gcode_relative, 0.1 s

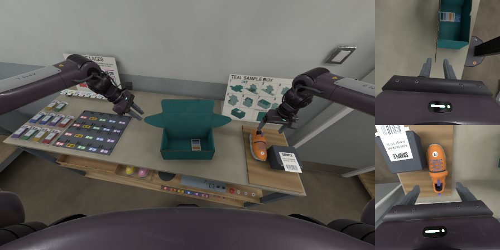R 505 -423 1027, 0 -1 -100, 15 99 -1, 94. L 554 236 1084, 0 -49 -87, -100 0 0, 30. Base. Head 0 52. Camera 132 -1 1549, 61 0 -79, 0 -100 0

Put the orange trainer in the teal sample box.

T1 G91 G1 X-0.4 Y0.4 Z-10.8
